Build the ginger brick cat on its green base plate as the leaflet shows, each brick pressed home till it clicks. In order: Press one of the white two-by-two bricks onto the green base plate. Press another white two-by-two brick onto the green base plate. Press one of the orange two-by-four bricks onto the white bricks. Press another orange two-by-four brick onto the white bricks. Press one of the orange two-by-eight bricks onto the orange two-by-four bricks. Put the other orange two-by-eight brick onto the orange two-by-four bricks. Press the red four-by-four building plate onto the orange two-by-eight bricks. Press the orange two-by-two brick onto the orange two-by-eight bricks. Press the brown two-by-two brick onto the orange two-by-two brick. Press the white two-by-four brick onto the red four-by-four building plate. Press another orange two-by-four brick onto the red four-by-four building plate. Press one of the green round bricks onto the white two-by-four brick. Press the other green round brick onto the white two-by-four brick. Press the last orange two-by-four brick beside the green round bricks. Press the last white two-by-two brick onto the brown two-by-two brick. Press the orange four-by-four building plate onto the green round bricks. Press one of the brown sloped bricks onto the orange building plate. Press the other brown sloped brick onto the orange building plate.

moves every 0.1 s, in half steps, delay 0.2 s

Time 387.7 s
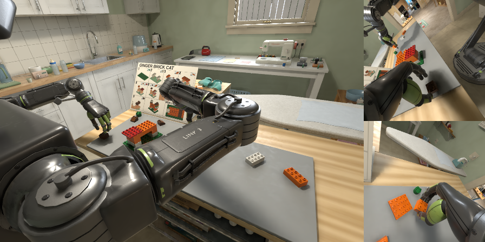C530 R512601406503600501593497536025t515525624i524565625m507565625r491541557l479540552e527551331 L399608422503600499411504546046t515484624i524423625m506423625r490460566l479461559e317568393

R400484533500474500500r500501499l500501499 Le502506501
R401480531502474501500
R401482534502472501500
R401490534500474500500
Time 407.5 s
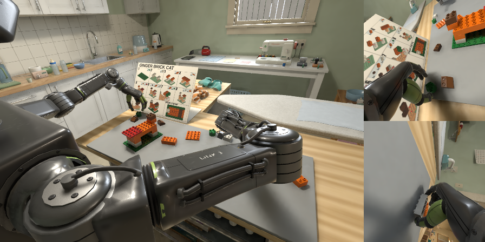C530 R574615362535565433589500546041t515509624i515587625m506544575r490540566l479539559e539557311 L430608473504600499400504503045t515483625i524423625m507423625r490460566l479461560e366572414

Rt501517499i501485500m500500497r500500497l501500497
R499500497t501522497i501480498m500500497
R499498497m500500497r500500497
R499494497t501522497i502480497m500500497r500500497l501500498
R500488500t501520498m500500497l501500498
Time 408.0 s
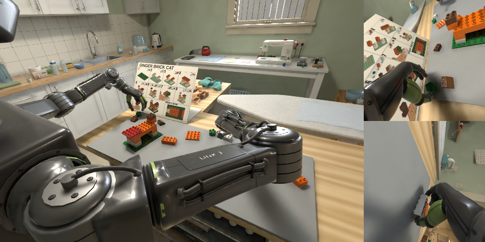C530 R574615362535565433589500546038t515510624i515583626m506544572r490540564l479539557e539557311 L430608473504600499400504503045t515483625i524423625m507423625r490460566l479461560e366572414

R498476499t501517498i502482498m500500497r500500497l500500498
R497466501503500499500t501515499i501485499m500500497l500500498
R492468502511500505500t501513499i501487499m500500497r500501497l500500498
R486476503521500512500t500512499i500489499m500500497r500501497l500501498
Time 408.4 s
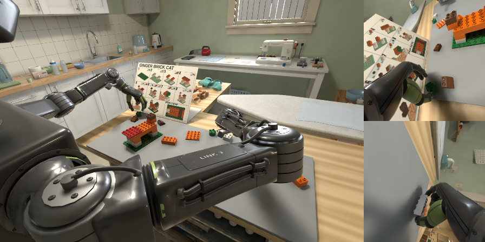C530 R574613362535565433589500546038t515510624i515583625m506544568r490540561l479539555e539556310 L430608473504600499400504503045t515483625i524423625m507423625r490460566l479461560e366572414

R487484501529500515500t500511499m500500497
R491492499530500516500r500501498l500501499e513490460
R492496497532502517500m500501498l500501499
R491496499534502518500
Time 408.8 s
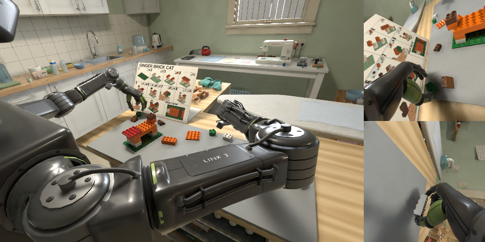C530 R571608363530576443589500547039t515510624i515584625m506544565r490541558l479540552e541554304 L430608473504600499400504503045t515483625i524423625m507423625r490460566l479461560e366572414

R491496499534500518500i501489500r500501499l500501499
R492496497532500517500
R492498497532500517500i501490500r499501499
R493498500533500516500t501514499i502487499
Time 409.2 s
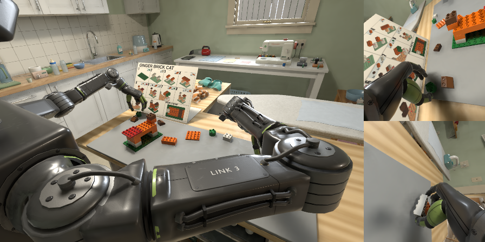C530 R569608364519591464589500546039t515510624i514584625m506545563r490542556l478541551e544553293 L430608473504600499400504503045t515483625i524423625m507423625r490460566l479461560e366572414

R493496500535500517500t501516499i502484499
R492498497534500518500t501517498i501483498
R492498497532500517500
R492500497532500517500t501516499i501484499
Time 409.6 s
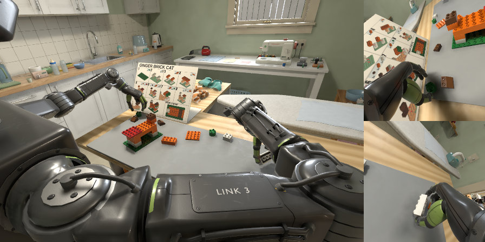C530 R568608365508598485589500546039t515510624i515584625m506545563r490543556l478542551e545555282 L430608473504600499400504503045t515483625i524423625m507423625r490460566l479461560e366572414

R492498497534500518500t501515499i501486499
R492500497534500518500t501513499i501487499
R491500499532500517500t501512499i501488499
R491500499533500516500
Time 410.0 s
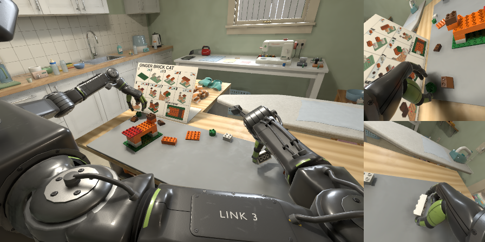C530 R565609366493599513589500546039t515510624i515584625m506545563r489543556l478542551e544556271 L430608473504600499400504503045t515483625i524423625m507423625r490460566l479461560e366572414

R492502497535502517500
R492504497534502518500
R494506498532500517500
R494508498529500515500
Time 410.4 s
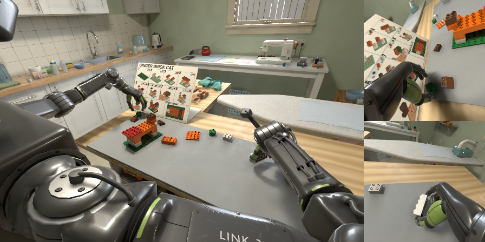C530 R563609367481591537589500546039t515510624i515584625m506545563r489543556l478542551e542557261 L430608473504600499400504503045t515483625i524423625m507423625r490460566l479461560e366572414

R494514498522500510500
R494520501513500506500
R494520501
R496514499
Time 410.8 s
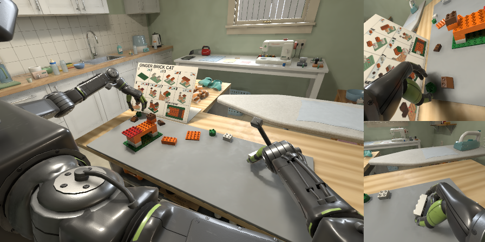C530 R562611367471578555589500546039t515510624i515584625m506545563r489543556l478542551e540558255 L430608473504600499400504503045t515483625i524423625m507423625r490460566l479461560e366572414

R498508499
Rt500510500i501491500
Rt500503500i500497500
Rt500499500i500501500
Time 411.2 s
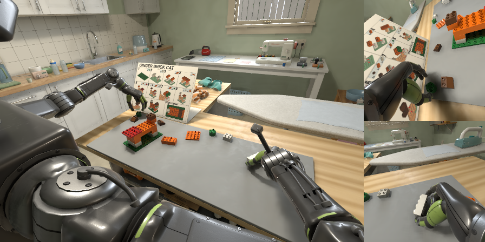C530 R561615368470577557589500546039t515510624i515584625m506545563r489543556l478542551e540559256 L430608473504600499400504503045t515483625i524423625m507423625r490460566l479461560e367572414

Rt500497500i500503500
Rt500495500i500505500
Rt500489500i500511500m500499505r500500503l501499504
Rt500492500i500508500m500498507r500499504l500499503 L498498499
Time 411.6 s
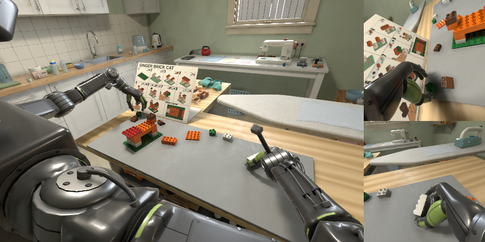C530 R561615368471577557589500546043t515508624i515586625m506545563r489543556l478542551e540559256 L430608473504600499400504503045t515483625i524423625m507423625r490460566l479461560e366572414

Ri500504500m500499509r500498507l501498506
R498494499m500500506r500500504l500500503
R498480499m500501504r500501504l500500503
R498466499r500500502l500500502
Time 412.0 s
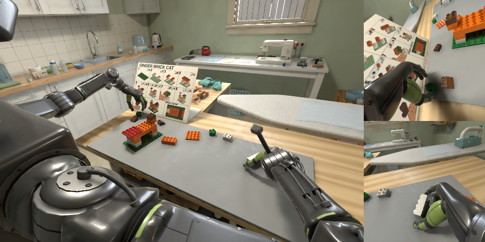C530 R561615368470577557589500546055t515499625i515595625m506543570r490541560l478540554e540559256 L430608473504600499400504503045t515483625i524423625m507423625r490460566l479461560e367571414

R497462501490500493500r500500502
R496466502479500488500m500500501
R495474504471498485500r500499501l501500501e511486530
R495480504468498483500e512488540
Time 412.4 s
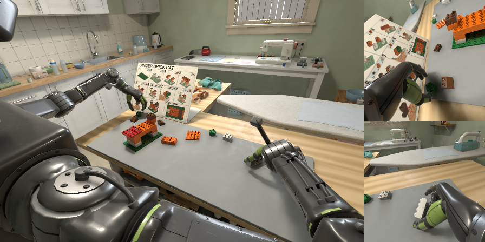C530 R562609367473581553589500546055t515499624i515594626m506544573r490541564l478540558e540558256 L430608473504600499400504503045t515483625i524423625m507423625r490460566l479461560e367571414

R494480505466500482500r500499501
R495484504465500483500l500499501
R495482504466500482500
R495484504466500482500r500500501
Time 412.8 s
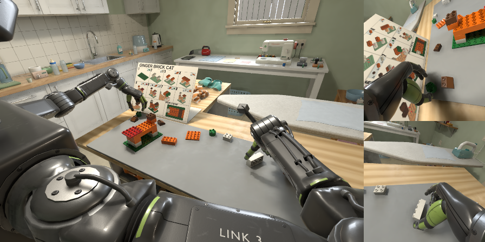C530 R561605368484594531589500546055t515499624i515594626m506544574r490540565l479540559e542556263 L430608473504600499400504503045t515483625i524423625m507423625r490460566l479461560e367571414

R497486505470500484500
R498488503473500486500
R496492502481500489500
R497494501490500493500
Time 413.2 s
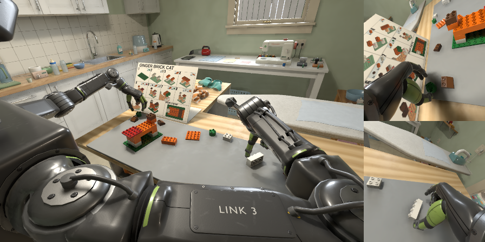C530 R561603368496600508589500546055t515499624i515594626m506544574r490540566l478539560e544554274 L430608473504600499400504503045t515483625i524423625m507423625r490460566l479461560e367571414

R498496499495500497500
hold
hold
hold
